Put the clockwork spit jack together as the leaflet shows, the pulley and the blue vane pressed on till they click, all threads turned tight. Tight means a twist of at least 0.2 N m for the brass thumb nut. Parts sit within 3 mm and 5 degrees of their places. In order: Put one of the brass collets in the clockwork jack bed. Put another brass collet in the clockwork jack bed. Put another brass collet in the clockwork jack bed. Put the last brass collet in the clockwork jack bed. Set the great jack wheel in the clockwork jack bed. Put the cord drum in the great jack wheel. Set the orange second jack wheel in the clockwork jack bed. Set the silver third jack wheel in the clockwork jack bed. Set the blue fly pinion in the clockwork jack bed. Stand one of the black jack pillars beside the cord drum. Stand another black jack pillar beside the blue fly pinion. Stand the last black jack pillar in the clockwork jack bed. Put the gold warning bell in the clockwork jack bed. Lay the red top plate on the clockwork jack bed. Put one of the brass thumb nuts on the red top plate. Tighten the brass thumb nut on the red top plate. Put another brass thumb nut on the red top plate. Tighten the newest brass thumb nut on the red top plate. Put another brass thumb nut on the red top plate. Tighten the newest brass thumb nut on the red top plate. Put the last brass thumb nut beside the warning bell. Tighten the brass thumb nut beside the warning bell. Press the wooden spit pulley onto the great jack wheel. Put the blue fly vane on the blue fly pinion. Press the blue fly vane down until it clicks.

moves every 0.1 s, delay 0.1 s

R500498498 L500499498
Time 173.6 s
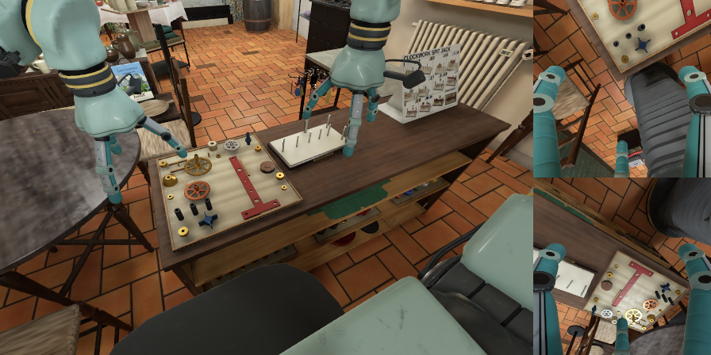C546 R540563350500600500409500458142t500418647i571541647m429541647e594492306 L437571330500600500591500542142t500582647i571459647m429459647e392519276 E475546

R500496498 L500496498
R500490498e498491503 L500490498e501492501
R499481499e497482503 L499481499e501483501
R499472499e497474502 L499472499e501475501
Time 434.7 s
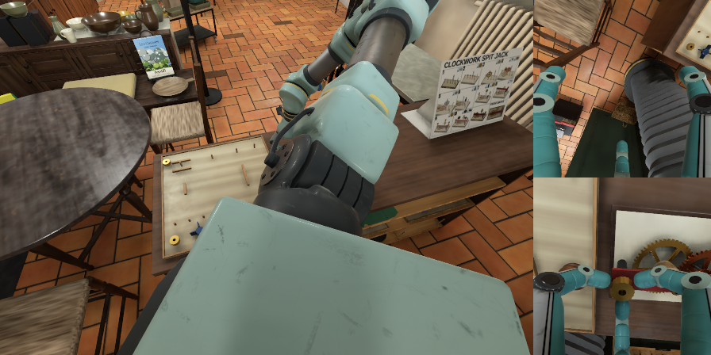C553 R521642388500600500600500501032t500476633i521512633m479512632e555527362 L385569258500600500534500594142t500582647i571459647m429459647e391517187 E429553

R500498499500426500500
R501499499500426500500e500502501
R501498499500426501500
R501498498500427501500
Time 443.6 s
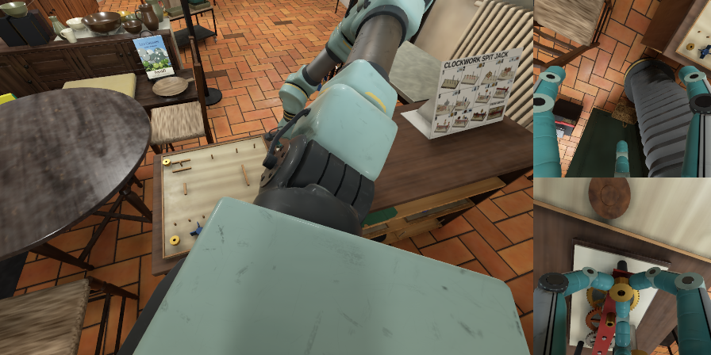C553 R521643388500600499503501600021t500481632i516509632m484510632e554526363 L385570258500600500534500594142t500582647i571459647m429459647e391517187 E429553

R501498498501571500500m509493494
R500498498501571500500e502503500
R500498498500571500500
R500498498500571500500i490496494
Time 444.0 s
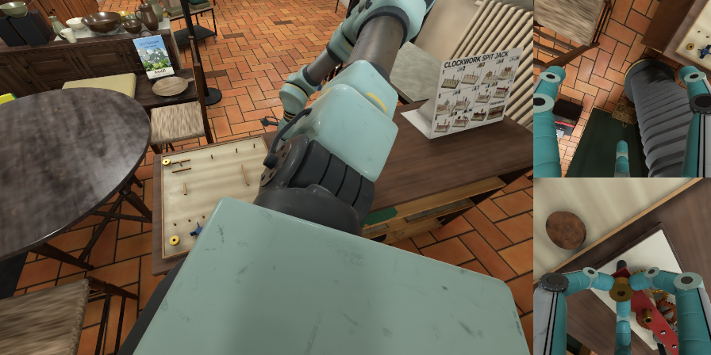C553 R521643388500600500577500563020t500481631i516508632m485510632e554527362 L385569258500600500534500594142t500582647i571459647m429459647e391517187 E429553

R500498498500571500500
R500498498500571500500
R500498498500572500500e502504500
R500498499500572500500
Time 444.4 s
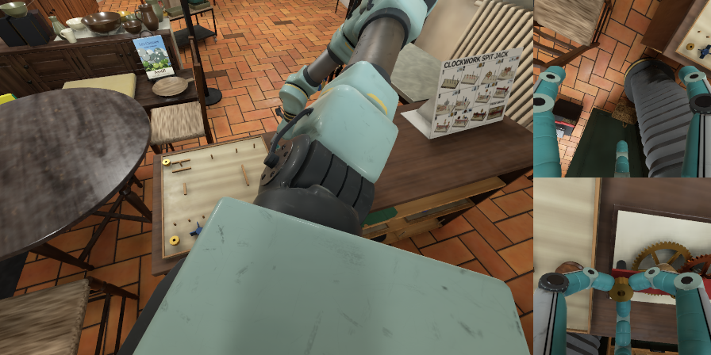C553 R521643388500600500599500484020t500481631i516508632m485510632e555527362 L384569258500600500534500594142t500582647i571459647m429459647e391517187 E429553

R500498499500571500500
R500498499500571500500
R500498499500571500500e502504500
R500498499500571500500
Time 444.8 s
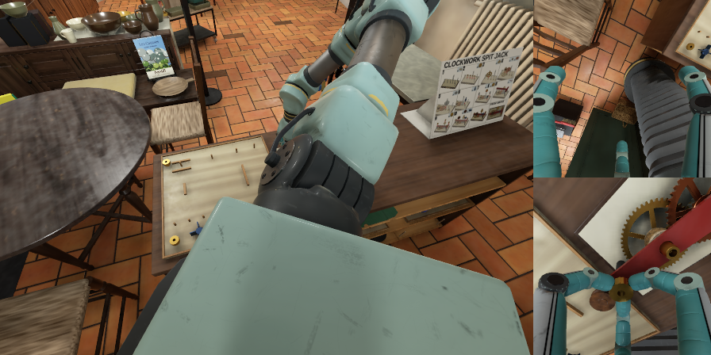C553 R521643388500600499552500415020t500481631i516508632m485510632e556528362 L384569258500600500534500594142t500582647i571459647m429459647e391517187 E429553

R500498499500571500500
R500498499500571499500
R500498499500572499500e503506500
R500498500500572500500
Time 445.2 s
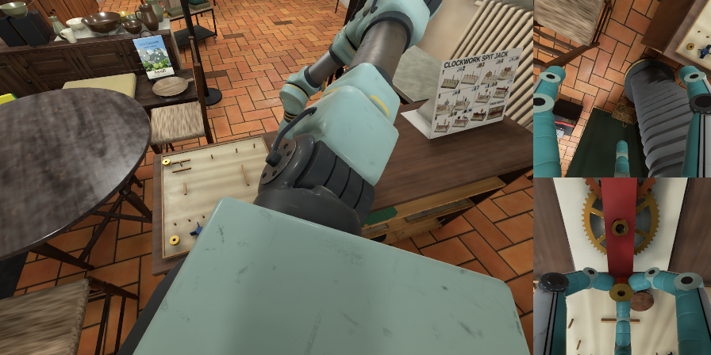C553 R521643387500600500470500404020t500481631i516508632m485510632e556528362 L384569258500600500534500594142t500582647i571459647m429459647e391517188 E429553

R500498500500571500500m508492494
R501498499500571500500
R501498499500571500500
R501498499500572500500
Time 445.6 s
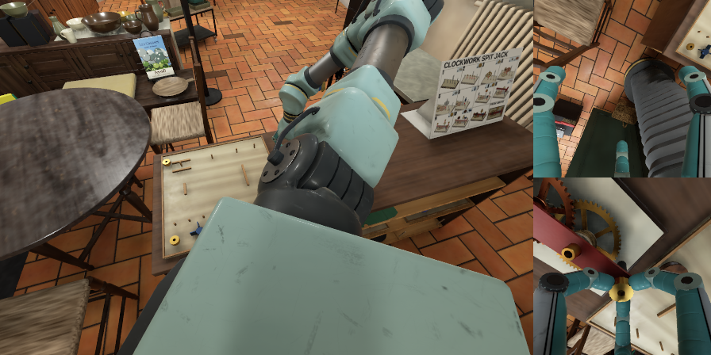C553 R520643388500600500409500460020t500481631i516508632m485510632e558530362 L385569258500600500534500594142t500582647i571459647m429459647e391517188 E429553

R501498499500568500500
R501498499500548500500
hold
R501498499500508500500t500505497i492496495m506493495
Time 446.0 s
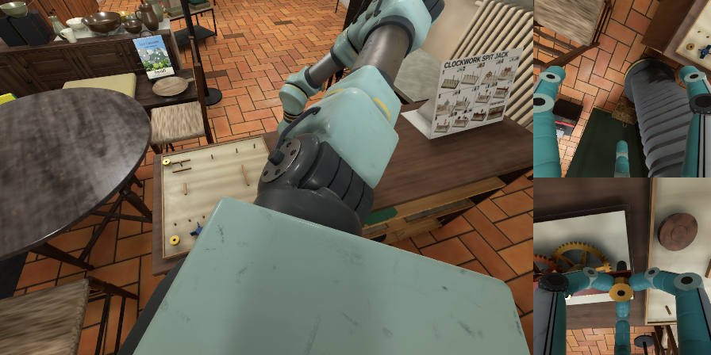C553 R520643388500600500407500536020t500481631i515508632m485510632e558530361 L385570258500600500534500594142t500582647i571459647m429459647e391517187 E429553

Rt500504498i494497496m505494496
Ri494496496
Rt500504498i495497497m505495497
R501498499500498500500t500501499i498499499m502498499
R502498499500492500500t500499500i500501500m499500500e501503500
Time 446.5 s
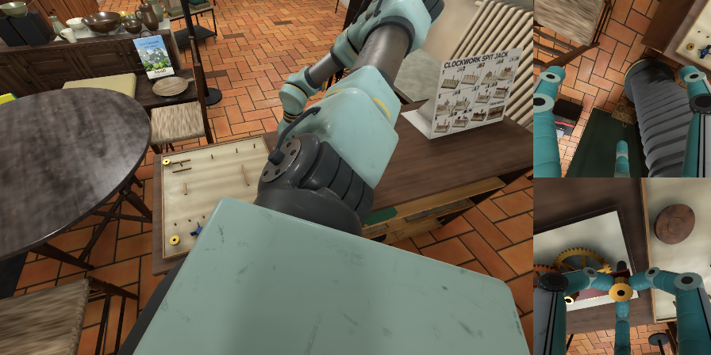C553 R520643388500600500409500542021t500481632i516508632m485510632e558530361 L385570258500600500534500594142t500582647i571459647m429459647e391517187 E429553

R502498499500472500500t500498500i501501500m498501500
R501499499500450500500t500497500i502501500m497502500
R501499499500434500500t500497500i503501500
R500499499500428500500i502500499
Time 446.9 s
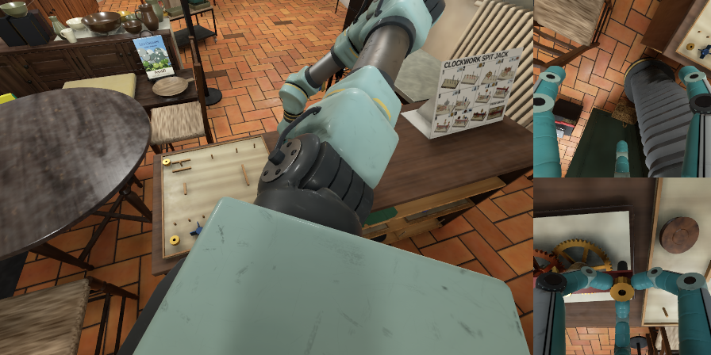C553 R521643388500600500401500516026t500479632i518510633m483511632e558530361 L385569258500600500534500594142t500582647i571459647m429459647e391517187 E429553

R500498498500426501500i502501500m498501500e498500501
R500498498500426501500
R500498498500426501500i501501500
R501498499501426500500t500500501m499500500
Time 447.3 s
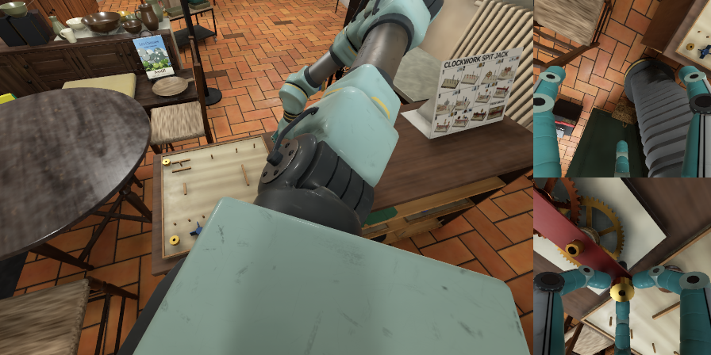C553 R521643388500600499424499435030t500477632i520511632m480512633e557529361 L385569258500600500534500594142t500582647i571459647m429459647e391517187 E429553

R500499499501426500500
R501499499501426500500
R500499499500426500500e497500502
R500498499500427500500
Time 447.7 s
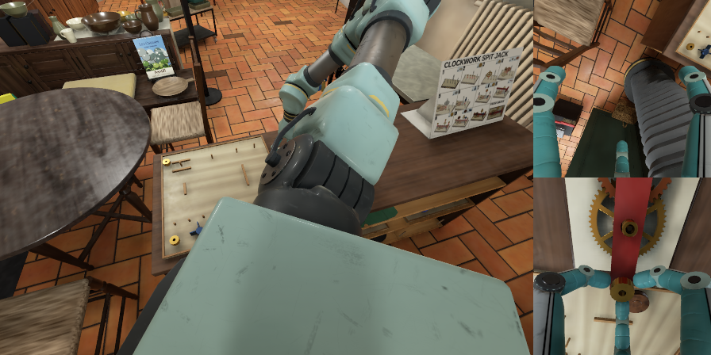C553 R521643388500600500503500400031t500476633i521511632m480512633e556528362 L385569258500600500534500594142t500582647i571459647m429459647e391517187 E429553

R500498499500427500500
R501498498500426500500
R501499498500426500500e499501501
R501499499500426500500
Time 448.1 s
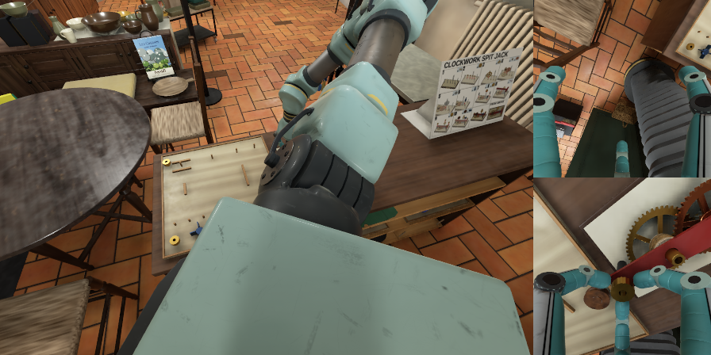C553 R520643388500600500579500439031t500477633i521511632m479512633e555527362 L385569258500600500534500594142t500582647i571459647m429459647e391517187 E429553

R500499499500426500500
R501498499500426500500
R501498499500426501500
R501498499500426501500e500500500
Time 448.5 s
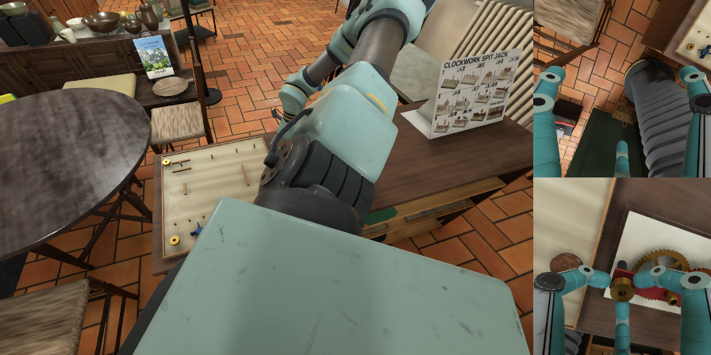C553 R520643388500600500597500523031t500477633i521511632m479512633e554527363 L385570258500600500534500594142t500582647i571459647m429459647e391517187 E429553

R501499499500426500500
R500498499500426500500
R500498499500426500500
R500498499500427500500
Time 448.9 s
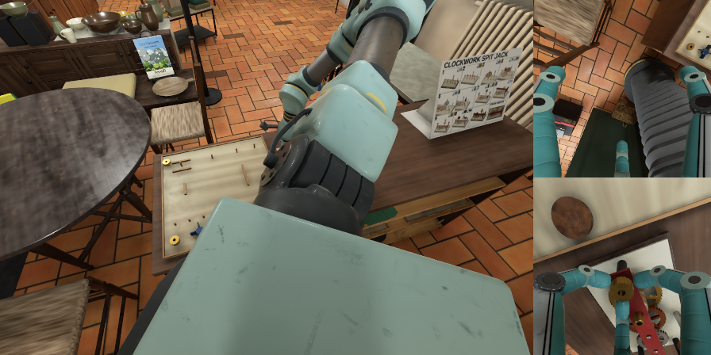C553 R521643388500600500544500590031t500477633i521511632m479512633e554527363 L385570258500600500534500594142t500582647i571459647m429459647e391517187 E429553

R501499499500427500500e499502501
R501499498500430500500
R501499498500450500500
hold
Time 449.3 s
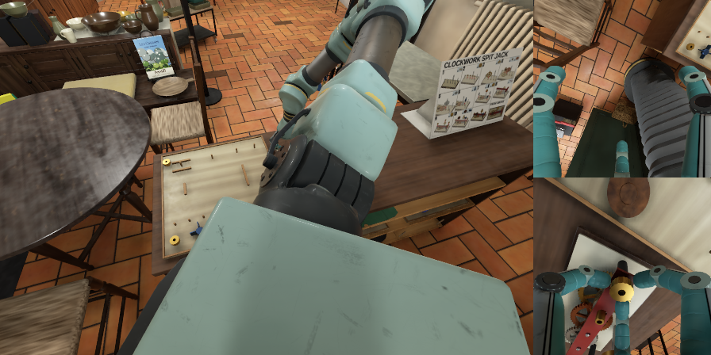C553 R521643388500600500460500591031t500477633i521511632m479512633e554526363 L385569258500600500534500594142t500582647i571459647m429459647e391517187 E429553

R500498499
R500498499
hold
Rt500504500i496498500m504498500
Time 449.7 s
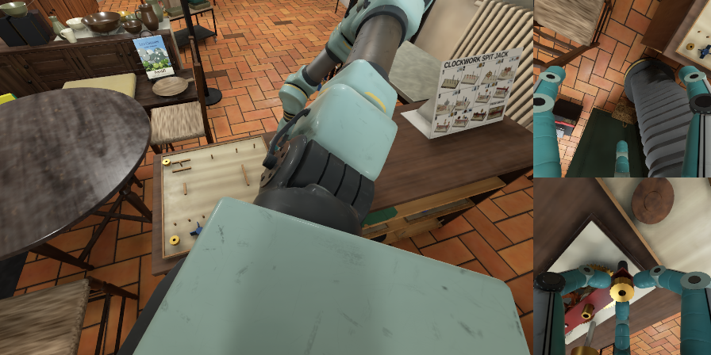C553 R521643388500600500440500580031t500477633i521511632m479512633e553526363 L385569258500600500534500594142t500582647i571459647m429459647e391517187 E429553

R501499499500502501500t500505500m504497500
R501499499500505501500t500505500i496498500m504497500
R500498499500515500500t500501500i496498500m504497500
R500498499500527500500t500499500i499500500m501500500
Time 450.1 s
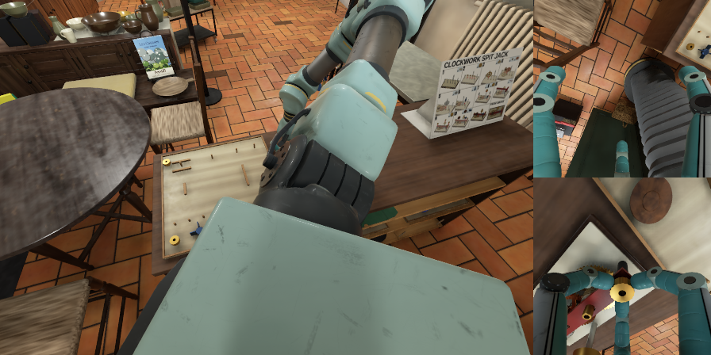C553 R521643388500600500443500582023t500481633i517510633m483510633e554526363 L385569258500600500534500594142t500582647i571459647m429459647e391517187 E429553

R500499499500544500500t500505496i492496495m507496495
R501499499500558500500t500510493i486493489m514492489
R501499498500567500500m513491490e502504500
R501498498500570500500t500510494i486493490m513490490
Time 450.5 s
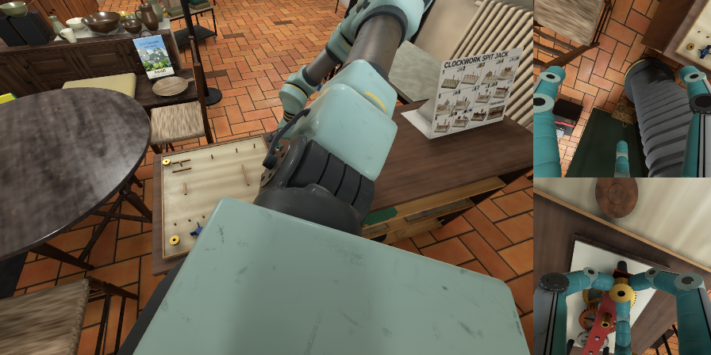C553 R521643388500600499493501600020t500481631i515508631m486510632e553526363 L385569258500600500534500594142t500582647i571459647m429459647e391517187 E429553

R501497498500571500500t500511494i485492490m514489489
R501497498500571500500t500512493i483491488m515488487
R500497498500571500500
R500497498501571500500t500512492m515487487e502503500
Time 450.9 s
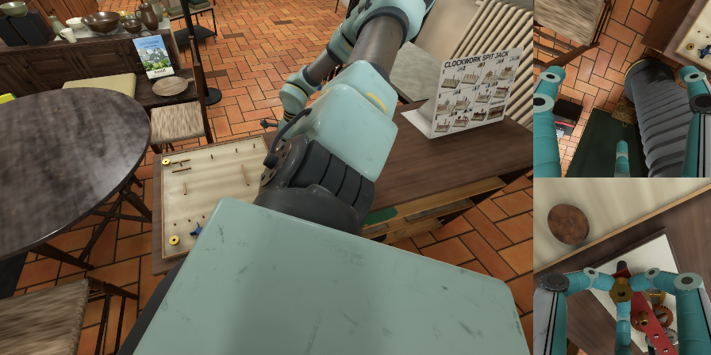C553 R521643388500600499570501571019t500482631i515508631m486510631e554527362 L385569257500600500534500594142t500582647i571459647m429459647e391517187 E429553

R500497498501571500500i484491488
R500497498500571500500
R500497498500571500500
R500497498500571500500
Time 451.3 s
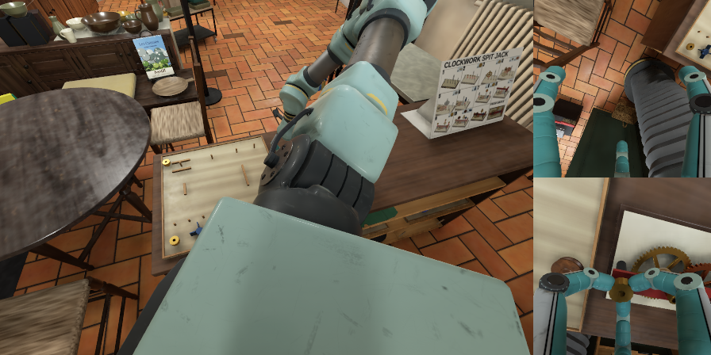C553 R521643387500600500600500494019t500482631i515509631m486510631e555527362 L385569257500600500534500594142t500582647i571459647m429459647e391517187 E429553

R500497498500571500500e502504500
R500497499500571500500
R500497499500571500500
R500497499500572499500
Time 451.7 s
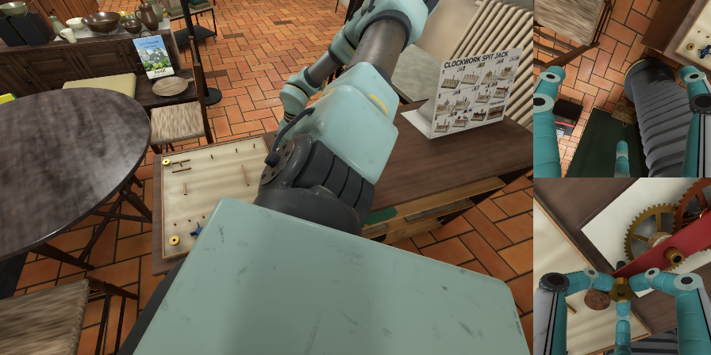C553 R521643387500600500561500421019t500482631i515508631m486510631e556528362 L384569257500600500534500594142t500582647i571459647m429459647e391517187 E429553

R500497499500572500500e502505500
R500498499500571500500m514486487
R500497500500571500500
R500497500500571500500
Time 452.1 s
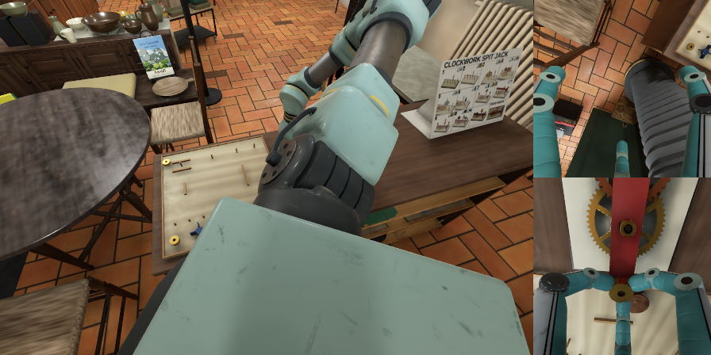C553 R521643387500600500480500402019t500482631i515508631m486510631e556529362 L385569258500600500534500594142t500582647i571459647m429459647e391517187 E429553

R500498500500572500500
R500498500500572500500e503505500
R501497500500571500500
R501497499500571500500
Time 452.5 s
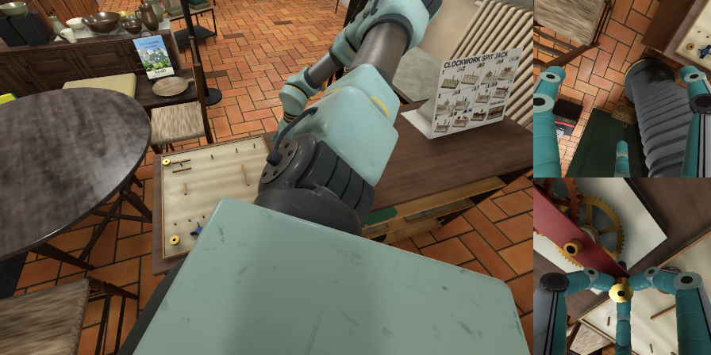C553 R520643388500600500413500450019t500482631i516507631m487510631e557529362 L385570258500600500534500594142t500582647i571459647m429459647e391517187 E429553

R502498499500572500500m511484487
R502498498500568500500
R501497498500549500500i481496488m509481488
R501497498500526500500i480498489m508479488
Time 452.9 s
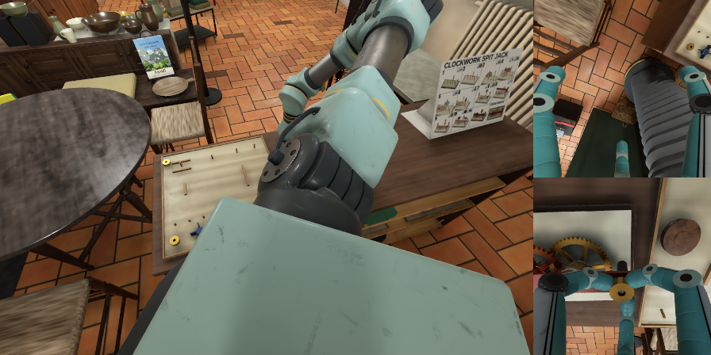C553 R520644387500600500404500529019t500481632i516502630m490514631e558530361 L385570258500600500534500594142t500582647i571459647m429459647e391517187 E429553

Rt500514492i483501491m507477487
Rt500514491i484503491
Ri484504491m507475486
Rt500511493i489500493m507481489
